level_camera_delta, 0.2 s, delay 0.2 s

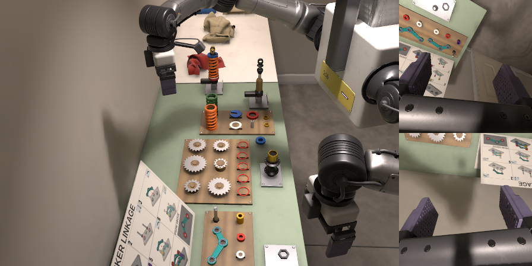R -127 541 882, 0 100 0, 21 0 -98, 94. L 203 607 424, 0 100 0, 19 0 -98, 94. Base. Camera 1040, -4 64 77, 100 6 0

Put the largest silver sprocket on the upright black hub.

R525578559500493500500 L500500500 B500500500
